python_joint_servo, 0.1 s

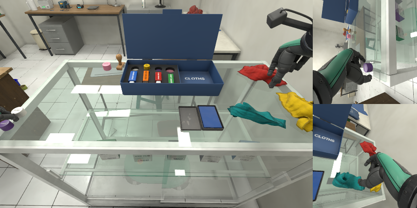R joints 116 81 -101 121 -113 83 -115, 453 -352 163, -1 1 -100, 90 -43 -1, 33, tips 15 14 125, 15 80 125, 7 43 74, -10 40 66, -21 39 59. L joints 113 116 -117 110 100 -44 -74, 380 517 25, 39 32 -87, -64 77 -1, 32, tips 15 -14 124, 15 -79 126, 7 -44 74, -10 -41 66, -22 -39 59. Torso joints 361. Base. Head 0 44. Camera 94 0 414, 70 0 -71, 0 -100 0
right.servo_j([2.017, 1.422, -1.764, 2.106, -1.977, 1.448, -2.014])
right.gripper.move(0.033)
right.move_thumb(0.015, 0.014, 0.125)
right.move_index(0.015, 0.080, 0.125)
right.move_middle(0.007, 0.043, 0.074)
right.move_ring(-0.010, 0.040, 0.066)
right.move_little(-0.021, 0.039, 0.059)
left.servo_j([1.966, 2.032, -2.033, 1.925, 1.752, -0.762, -1.292])
left.gripper.move(0.032)
left.move_thumb(0.015, -0.014, 0.124)
left.move_index(0.015, -0.079, 0.126)
left.move_middle(0.007, -0.044, 0.074)
left.move_ring(-0.010, -0.041, 0.066)
left.move_little(-0.022, -0.039, 0.059)
torso.move(0.361)
base.move(0.000, 0.000, 0.000)
head.move(-0.002, 0.768)

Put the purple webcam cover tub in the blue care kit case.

right.move_middle(0.007, 0.043, 0.075)
right.move_little(-0.020, 0.039, 0.059)
left.servo_j([1.966, 2.032, -2.034, 1.924, 1.752, -0.760, -1.293])
left.gripper.move(0.030)
left.move_thumb(0.015, -0.017, 0.124)
left.move_index(0.015, -0.077, 0.126)
left.move_ring(-0.010, -0.041, 0.067)
left.move_little(-0.022, -0.039, 0.060)
